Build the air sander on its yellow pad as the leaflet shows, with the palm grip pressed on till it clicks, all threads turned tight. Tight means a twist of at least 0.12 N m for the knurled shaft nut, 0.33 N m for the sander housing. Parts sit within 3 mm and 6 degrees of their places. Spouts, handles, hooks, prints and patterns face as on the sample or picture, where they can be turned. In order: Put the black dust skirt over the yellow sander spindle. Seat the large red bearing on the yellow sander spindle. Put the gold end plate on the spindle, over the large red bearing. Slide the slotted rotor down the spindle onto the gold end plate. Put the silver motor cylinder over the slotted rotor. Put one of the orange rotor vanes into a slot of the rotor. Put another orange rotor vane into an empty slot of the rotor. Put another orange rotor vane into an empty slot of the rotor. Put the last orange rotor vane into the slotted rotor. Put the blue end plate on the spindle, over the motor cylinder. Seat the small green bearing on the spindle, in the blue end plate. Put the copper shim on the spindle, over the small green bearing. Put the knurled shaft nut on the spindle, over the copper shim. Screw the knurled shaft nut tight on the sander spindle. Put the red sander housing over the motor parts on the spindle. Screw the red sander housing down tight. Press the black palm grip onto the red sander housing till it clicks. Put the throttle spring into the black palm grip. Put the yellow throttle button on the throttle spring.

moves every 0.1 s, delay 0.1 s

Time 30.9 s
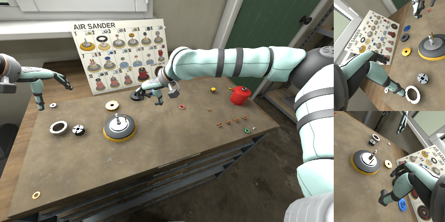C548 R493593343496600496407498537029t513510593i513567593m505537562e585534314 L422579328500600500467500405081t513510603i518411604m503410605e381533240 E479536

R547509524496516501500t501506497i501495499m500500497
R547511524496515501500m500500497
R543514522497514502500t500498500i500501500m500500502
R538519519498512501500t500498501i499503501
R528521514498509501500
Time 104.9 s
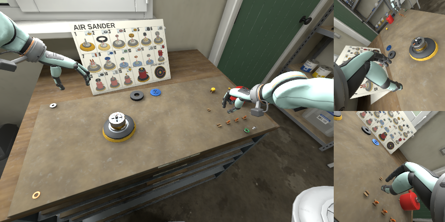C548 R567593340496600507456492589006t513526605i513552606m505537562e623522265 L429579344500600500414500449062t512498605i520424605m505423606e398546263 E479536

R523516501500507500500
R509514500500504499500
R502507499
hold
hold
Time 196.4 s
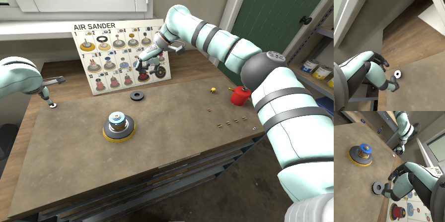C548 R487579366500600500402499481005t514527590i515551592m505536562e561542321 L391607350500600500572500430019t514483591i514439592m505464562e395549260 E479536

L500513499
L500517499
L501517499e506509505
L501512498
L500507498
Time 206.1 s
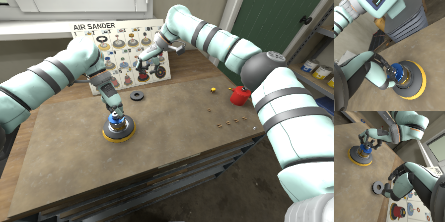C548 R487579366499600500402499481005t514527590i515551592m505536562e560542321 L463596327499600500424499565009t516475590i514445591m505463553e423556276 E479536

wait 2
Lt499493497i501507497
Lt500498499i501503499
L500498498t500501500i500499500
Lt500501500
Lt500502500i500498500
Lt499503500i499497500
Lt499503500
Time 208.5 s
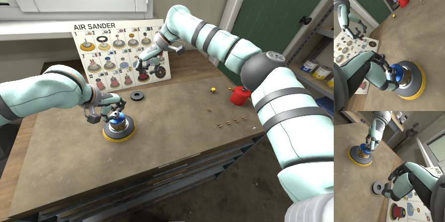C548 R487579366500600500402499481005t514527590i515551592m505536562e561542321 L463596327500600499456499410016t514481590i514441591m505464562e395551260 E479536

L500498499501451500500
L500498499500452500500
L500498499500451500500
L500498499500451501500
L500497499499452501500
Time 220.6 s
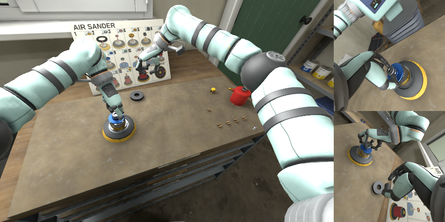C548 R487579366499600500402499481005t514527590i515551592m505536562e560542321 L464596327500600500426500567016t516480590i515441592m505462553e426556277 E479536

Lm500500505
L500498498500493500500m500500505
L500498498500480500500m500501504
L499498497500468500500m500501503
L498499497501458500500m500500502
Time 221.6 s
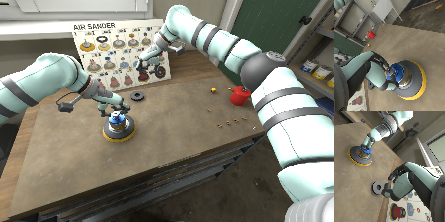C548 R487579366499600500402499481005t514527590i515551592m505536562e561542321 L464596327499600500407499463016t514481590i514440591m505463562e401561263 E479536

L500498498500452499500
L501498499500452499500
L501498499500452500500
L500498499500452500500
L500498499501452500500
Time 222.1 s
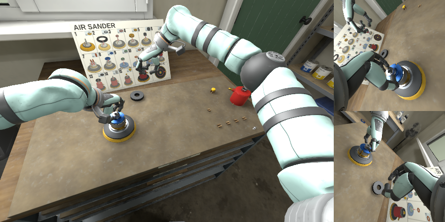C548 R487579366500600500402499481005t514527590i515551592m505536562e560542321 L464596327500600499473499404016t514481590i514440591m505463562e396552261 E479536

L500498499500451500500
L500498499500451500500
L500499499500451501500
L500498499500451501500
L500498499500455501500
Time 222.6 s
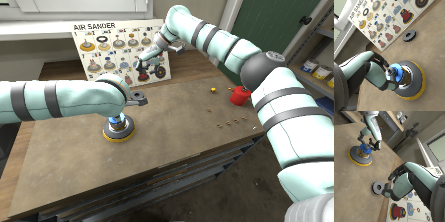C548 R487579366500600500402499481005t514527590i515551592m505536562e560542321 L463597327501600500561500421016t514481590i514440591m505463562e410542271 E479536

L500497499499462501500
L500497498500474500500
L500498498500488500500
hold
hold
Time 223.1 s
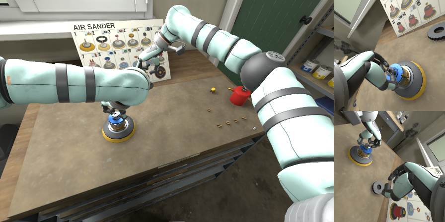C548 R487579366499600500402499481005t514527590i515551592m505536562e560542321 L463596327500600500591500459016t514481590i514440591m505463562e426532276 E479536

hold
Lt500495500i500504500
hold
Li500504500
Lt500499500
Lt500500499m500500499
Lt500497498i501505498m500500497
Lt500494498i501507497
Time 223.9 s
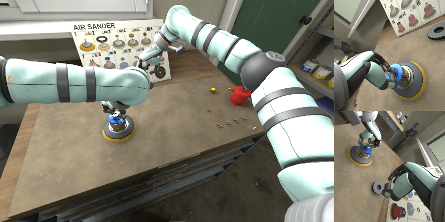C548 R487579366499600500402499481005t514527590i515551592m505536562e560542321 L463596327500600500591500459011t514477590i514444591m505463561e426532276 E479536

Lm500500497
L500498498500507500500i501507497m500500497
L500498498500520500500t500497500i501505499
L499499499500533500500m500500497
L499499499500542500500t500496499i501506498
L499499498500546499500t500495498i501507497m500500498
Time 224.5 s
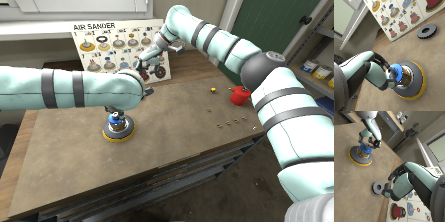C548 R487579366499600500402499481005t514527590i515551592m505536562e560542321 L463596327500600500576500435010t515477590i514445592m505463557e419536274 E479536

L499500498500548499500t500494498i501507497m500500498
L499500499501549500500t500494497i501508496
L500499499501549500500t500493497m500499498
L500499499500548499500t501492497i502509496
L499499499500548499500
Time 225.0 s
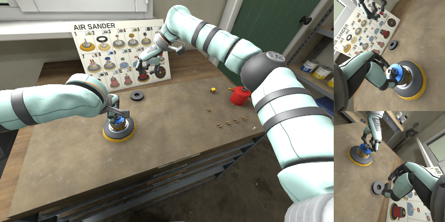C548 R487579366499600500402499481005t514527590i515551592m505536562e561542321 L464596327499600500495500400009t515476590i515445591m505463554e399550264 E479536

L499499499500549500500t500492497
L500499499500549500500
L500499499500548499500
L500499499500548499500
L500499499500548499500
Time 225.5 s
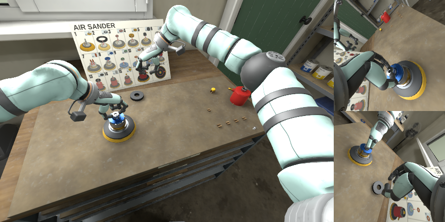C548 R487579366499600500402499481005t514527590i515551592m505536562e560542321 L463596327499600500417499444009t515476590i515445592m505462553e396558260 E479536

L500499499499548500500
L500499499499549500500
L501499499500549500500
L501499499500545500500
L500499499500538500500
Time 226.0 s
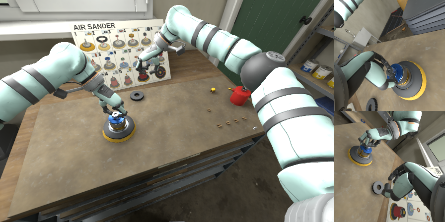C548 R487579366499600500402499481005t514527590i515551592m505536562e560542321 L463596327500600500406500533009t515476590i515445592m505462553e413559271 E479536

L500499499500526500500
L500499499500512501500
hold
hold
Lt500495498i501507497
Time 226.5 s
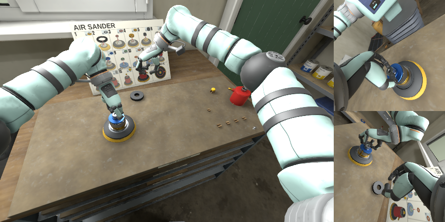C548 R487579366499600500402499481005t514527590i515551592m505536562e560542321 L463596327500600501426500568009t516476590i515445592m505462553e425556277 E479536

Lt500498499i500503499
Lt500501500i500499500
Lt500502500
Lt499502500i500498500
Lt499503500i500498500
Li500497500
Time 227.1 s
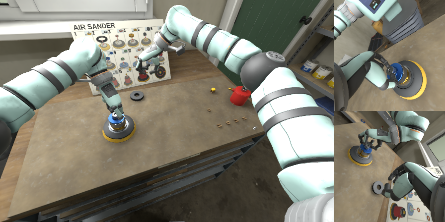C548 R487579366499600500402499481005t514527590i515551592m505536562e560542321 L464597327500600500426500567012t515478590i515443592m505462553e425556277 E479536

Lt500502500
Lm500501504
Lt499501501i499499500m500500505
L500498498500498500500m500500505
L500498498500486500500t499501500m500500505
L500499497500473500500m500501504
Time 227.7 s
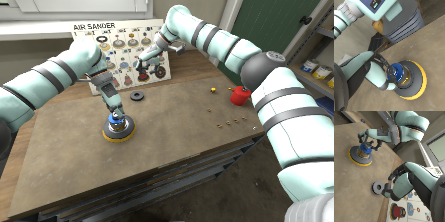C548 R487579366499600500402499481005t514527590i515551592m505536562e560542321 L464596327500600500425500566016t514480591i514440592m505463557e425556276 E479536

L498499497500462500500m500501503
L498498498500455500500m500500502
L499498498501452499500
L500498498501452499500
L500498499500452499500
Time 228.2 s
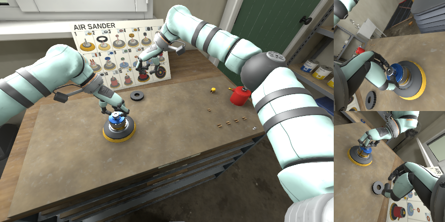C548 R487579366499600500402499481005t514527590i515551592m505536562e561542321 L464597327499600500400499500017t514481590i514440592m505463562e406561267 E479536

L500499499500452499500
L500499498501452499500
L500498498500452500500
L500498499500451500500
L500498499500451500500
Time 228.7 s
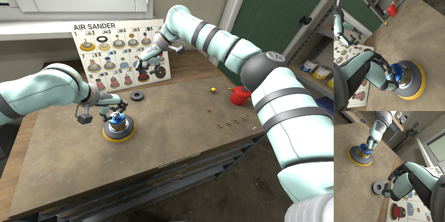C548 R487579366500600500402499481005t514527590i515551592m505536562e561542321 L464597327499600499440499420017t514481590i514440592m505463562e395554259 E479536

L501498499501451500500
L501498500501451500500
L500498500500452500500
L500498499500451500500
L500498498500451500500
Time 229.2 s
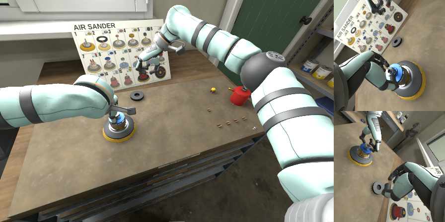C548 R487579366500600500402499481005t514527590i515551592m505536562e560542321 L463597327501600500528500404017t514481590i514440592m505463562e405544267 E479536

L500498498500452501500
L500498499499458501500
L500497499499467501500
L500497498500481500500
hold
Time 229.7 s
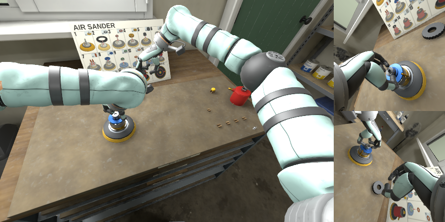C548 R487579366499600500402499481005t514527590i515551592m505536562e560542321 L463596327500600500589500454017t514481590i514440592m505463562e425532275 E479536

hold
hold
L500499499
Lt500495501i500505500
hold
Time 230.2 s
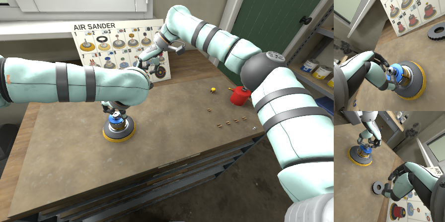C548 R487579366499600500402499481005t514527590i515551592m505536562e560542321 L463596327500600500591500459017t514481590i514440592m505463562e426531276 E479536

Lt500496500i500505500
Li500501500
Lt500500499i500503499
Lt500497498i501506497m500500497
Lt501494497i502509496
hold
L500498498500507500500m500500497
L500499498500520500500t500497499i500505498
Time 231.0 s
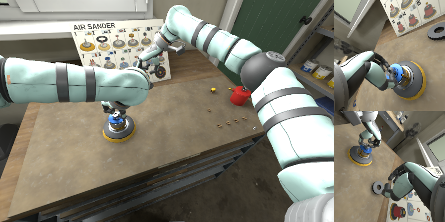C548 R487579366499600500402499481005t514527590i515551592m505536562e560542321 L463596327500600500591500459010t514477590i515445592m505463560e426531275 E479536

L500499499500533500500m500500497
L500499499500542500500t500496499i501506498m500500497
L499499498500547500500t500495498i501507497
L499499498500548500500t500494498i502508497m500500498
L499499499500549499500t500493498i502509496m500500498
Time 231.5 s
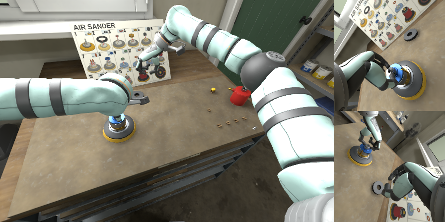C548 R487579366499600500402499481005t514527590i515551592m505536562e560542321 L463597327500600499549500413010t515477590i514445592m505463555e410541270 E479536

L500499499500549499500i502510496m500499498
L500499499501548500500t500492497
L499499499501548500500i501510495
L499499499500549499500
L499499500500549499500
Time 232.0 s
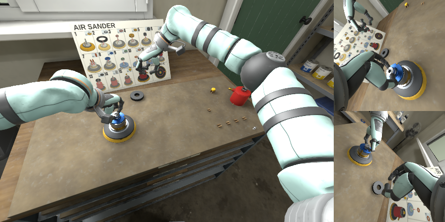C548 R487579366499600500402499481005t514527590i515551592m505536562e560542321 L463597327499600500459499409010t515477590i515445592m505462553e395552260 E479536

L499499500500548499500
L500499499500548499500
L500499499500549500500
L500499499500548500500
L501499499500548500500
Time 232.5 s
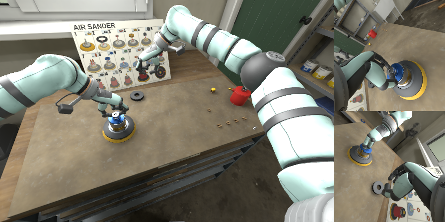C548 R487579366500600500402499481005t514527590i515551592m505536562e560542321 L463597327499600500402500479010t515476590i514445592m505462553e401559264 E479536

L501499499500548500500
L500499499500545500500
L500498499500538501500
L500498498500526501500
hold
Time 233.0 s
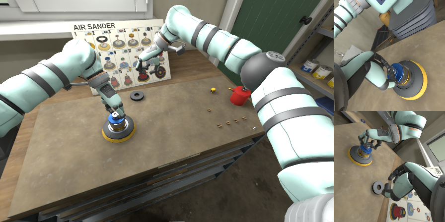C548 R487579366499600500402499481005t514527590i515551592m505536562e560542321 L464597327501600500420500559010t516476590i514445592m505462553e422557275 E479536

L499498498500502501500
hold
Lt498496499i501507497
Lt499498499i501504498
Lt501500500i500501500
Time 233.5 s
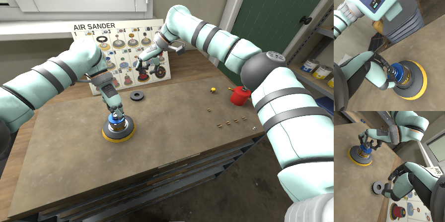C548 R487579366499600500402499481005t514527590i515551592m505536562e560542321 L464597327500600500426500567010t515476590i514445592m505462553e425556277 E479536

Lt500501500i500499500
Lt500502500i500498500
L500499498t500503500i500498500
Lt500503500i500497500
Lt499502500
Lm500501504
Lt499501500m500500505
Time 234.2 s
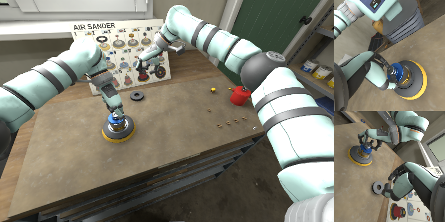C548 R487579366499600500402499481005t514527590i515551592m505536562e560542321 L464597327500600500426500567016t515480590i514441592m505462553e425555277 E479536

Lm500500505
L500499498500493500500m500500505
L499499498500481500500m500501504e484513493
L498498498500468500500m500501503
L498498498500459500500
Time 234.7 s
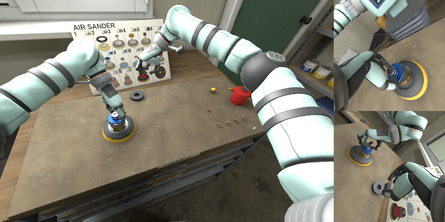C548 R487579366499600500402499481005t514527590i515551592m505536562e560542321 L464597327500600500417500556016t515481590i514441592m505463560e421558275 E479536

L499498498500454500500m500500501
L500498498501452499500
L500499498501452499500
L499499498500452499500
L499498498500453499500
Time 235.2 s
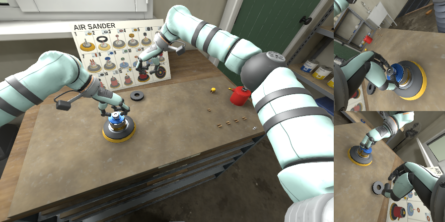C548 R487579366499600500402499481005t514527590i515551592m505536562e561542321 L464597327499600500404499474016t515481590i514441592m505464562e401563263 E479536

L500498498501453500500
L500498499500453500500e496489498
L500498499500453499500
L501499499500452500500
L500499499500452500500
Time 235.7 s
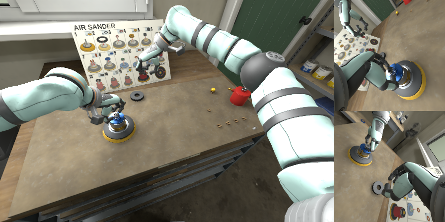C548 R487579367499600500402499481005t514527590i515551592m505536562e560542321 L463597327500600499461499408016t515481590i514441592m505464562e396557260 E479536

L500498499501456500500
L500497499501462500500
L500497499500474500500
L500498499500489501500
L500499499500497501500
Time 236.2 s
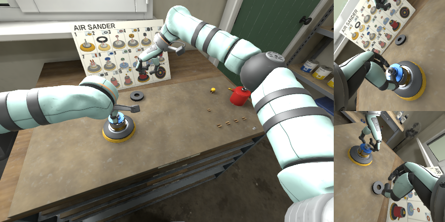C548 R487579367499600500402499481005t514527590i515551592m505536562e560542321 L463597327501600500533500406016t515481590i514441592m505464562e405549268 E479536

hold
hold
Lt500495500i500505499
hold
Li500505500
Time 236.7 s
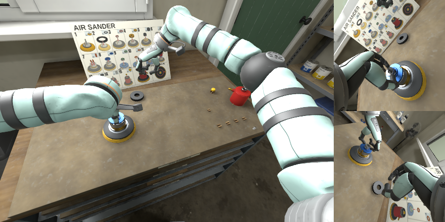C548 R487579367499600500402499481005t514527590i515551592m505536562e560542321 L463597327500600500536500407013t515479590i514443592m505464562e406548268 E479536

Lt499502500i500501500
Lt500499499i501503499m500500499
Lt500494498i501507497m500500497
Lt501492497i502508496
L500498498m500500497
L500498498500507500500t500494498i501507497m500500497
L500498498500519500500t500497499i500505498
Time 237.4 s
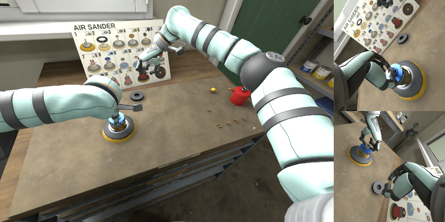C548 R487579366499600500402499481005t514527590i515551592m505536562e560542321 L463597327500600500534500406010t515477590i515445592m505464559e406548268 E479536

L500498498500530499500m500500497
L500499498500539499500t500496499i501506498
L499499498500544500500t500495498i501507497m500500498
L499499499500545500500t500494498i502508497m500500498
L500499499501546500500t500493497i502509496m500499498
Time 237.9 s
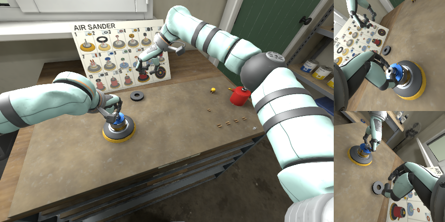C548 R487579366499600500402499481005t514527590i515551592m505536562e560542321 L463597327499600499469499405010t515477590i514445592m505463555e397555261 E479536

L500499499501545499500t500492497i502509496
L500499499500545499500m500499499
L500498499500545500500t499492497
L500498499500542500500i501510495
L500499499500535499500
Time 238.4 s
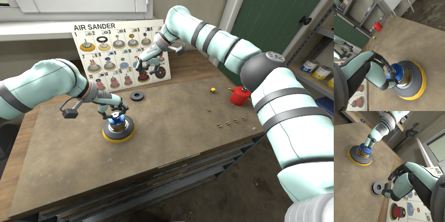C548 R487579366500600500402499481005t514527590i515551592m505536562e560542321 L463597327500600500408500461009t516476590i515446592m505462553e397561261 E479536

L501499499500524500500
L501498499501511500500
L500498499
hold
hold
Lt499496499i501505498
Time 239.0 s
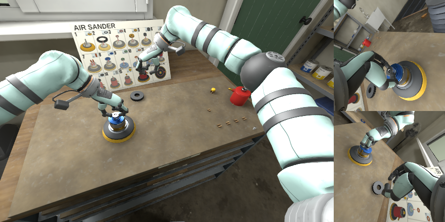C548 R487579366499600500402499481005t514527590i515551592m505536562e560542321 L463597327500600500401501489010t516476590i515446592m505462553e403562265 E479536

Lt500499500i500501500
Lt500501500i500499500
Lt500502500i500498500
Lt499503500i500498500
Lt499503500i499497500
Lt499503500i499496500m500500501
Lm500501504
Lt499501500m500500505
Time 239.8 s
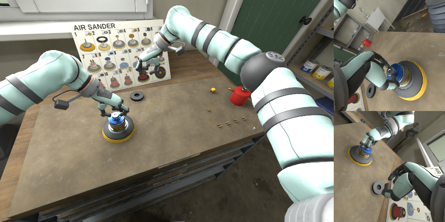C548 R487579366499600500402499481005t514527590i515551592m505536562e560542321 L463597327500600500401500489017t515481590i514441592m505462553e403562265 E479536

Lt499500500m500500505
L500499499500493500500m500500505
L500498499500480500500t499500500m500501504
L499497498500472500500
L499497498500470500500
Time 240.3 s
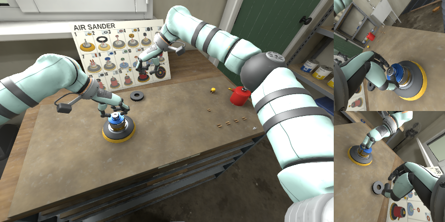C548 R487579366499600500402499481005t514527590i515551592m505536562e560542321 L463597327500600500405500470017t514481590i514440592m505463561e400562263 E479536

L500498499500476500500m500500501
L500498499
L500498499500498500500
hold
hold
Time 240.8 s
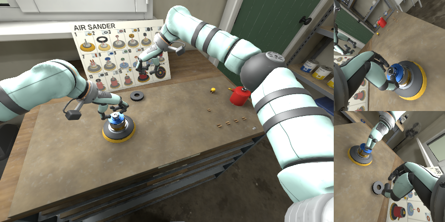C548 R487579367499600500402499481005t514527590i515551592m505536562e560542321 L463597327500600500417500445017t514481590i514440592m505464562e396559260 E479536

Lt501495500i501506499
hold
Lt500496500
Lt499500500i500501500
Lt500496498i501506498m500500499
Lt501489495i502512494m500500497
Lt502484493i504516491
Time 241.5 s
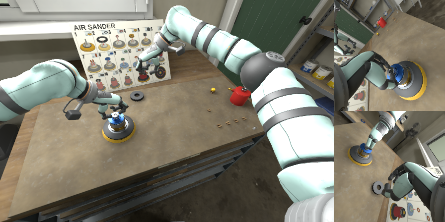C548 R487579367499600500402499481005t514527590i515551592m505536562e560542321 L463596327500600500416500445011t514478590i515445591m505464562e396559260 E479536

Lm500500497
Lt502482492i500518490m500500497
Lt503482491i493513493
L500499499500506500500t504482491i495515492m500500497
L499501500500516500500i502517490
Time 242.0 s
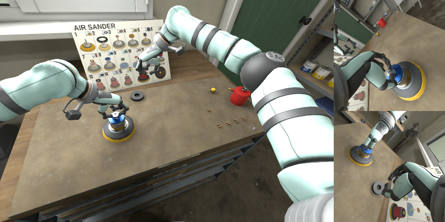C548 R487579367499600500402499481005t514527590i515551592m505536562e560542321 L463596327500600500416500445009t514476591i516446592m505463557e396559260 E479536

L499502500500526500500
L499503500500534500500m500500498
L500503499500536500500
L500503499500532500500
L500503499500522500500m500499499
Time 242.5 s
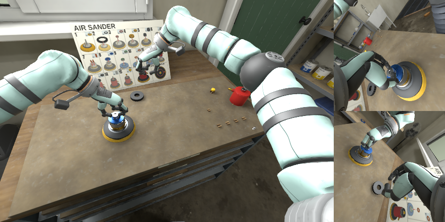C548 R487579367499600500402499481005t514527590i515551592m505536562e560542321 L463596327500600500400500492009t518476591i515446592m506463554e403561266 E479536

hold
hold
L500502499500501500500
hold
hold
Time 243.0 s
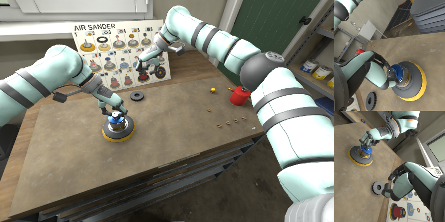C548 R487579367499600500402499481005t514527590i515551592m505536562e560542321 L463596327501600500401501511009t518476590i515446592m505462553e408561269 E479536

L500503499501506501500
L500503499501512501500
L500503499500515500500
L501503499499514500500
L500502499500509500500t498483491
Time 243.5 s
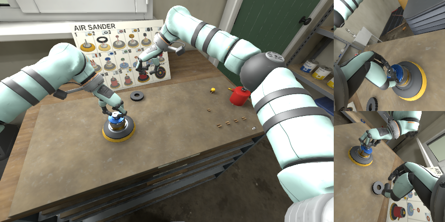C548 R487579367499600500402499481005t514527590i515551592m505536562e560542321 L463596327500600500403500526009t518476590i515446592m505462553e411560271 E479536

hold
hold
L500501499t498486494i502514493
L501499499t499495498i500505498
Lt500501500i501500500
